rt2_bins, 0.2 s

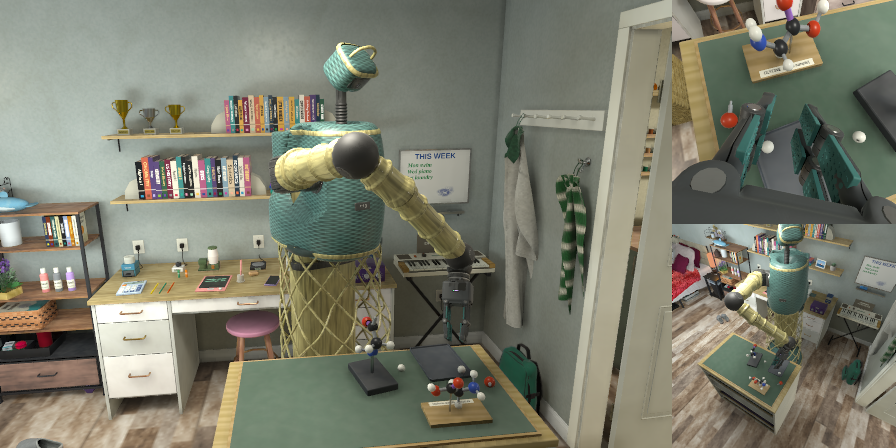R 671 27 144, 42 -39 -82, -79 -61 -12, 30. Camera 1572 -811 769, -86 44 -25, 46 89 -1

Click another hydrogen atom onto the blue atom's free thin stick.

0 129 142 101 105 128 119 188
